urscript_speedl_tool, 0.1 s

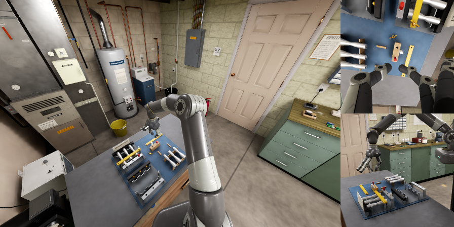R -142 727 659, -5 100 4, -79 -7 61, 17, tips 0 -27 175, 30 119 162, 0 13 175, -30 119 162. Base. Camera 925, 0 61 79, 100 0 0

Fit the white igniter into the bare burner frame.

speedl(in_tool([0.032, 0.050, 0.137, -0.04, -0.10, 0.36]), a=5)
rq_move(222)
set_thumb([0.000, -0.060, 0.024])
set_index([0.000, 0.000, 0.000])
set_middle([0.000, 0.145, 0.046])
set_ring([0.000, 0.000, 0.000])
set_base([0.000, 0.000, 0.00])
